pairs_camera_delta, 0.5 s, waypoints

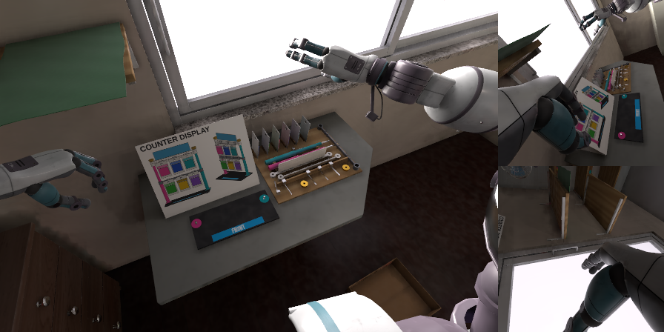R 174 -295 710, -44 -41 80, -81 -21 -55, 119, tips 21 -14 152, 30 130 154, 6 130 154. L -351 60 552, 17 48 86, -54 78 -33, 24, tips 22 -35 154, 30 -80 155, 6 -80 154. Base. Camera 865, -5 -64 -77

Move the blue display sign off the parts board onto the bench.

R: position x=+37 y=+70 z=+84 rotation rx=-37.2 ry=+12.4 rz=+15.0 thumb thumb_x=+0 thumb_y=+0 thumb_z=+0 index index_x=+0 index_y=+0 index_z=+0 middle middle_x=+0 middle_y=+0 middle_z=+0 | L: position x=+0 y=+0 z=+0 rotation rx=+0.1 ry=+0.0 rz=+0.0 grip=+1 thumb thumb_x=+0 thumb_y=+0 thumb_z=+0 index index_x=+0 index_y=+0 index_z=+0 middle middle_x=+0 middle_y=+0 middle_z=+0 | base forward=+0 left=+0 turn_left=+0.0
